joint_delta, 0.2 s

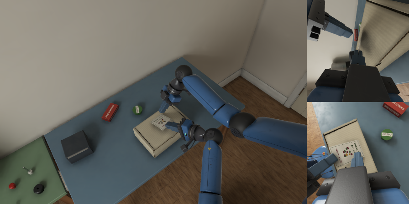R joints -7 46 58 30 -96 -72, 690 -31 145, 5 51 -86, 100 -10 0, 0. L joints -43 17 83 -65 -74 -25, 607 -13 130, 85 40 -35, -37 -4 -93, 0. Torso joints 639. Base. Camera 165 273 1000, 55 -27 -79, -53 -84 -8

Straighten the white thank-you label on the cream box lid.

R474508449495550501500 L498497476492510527499 B500500500
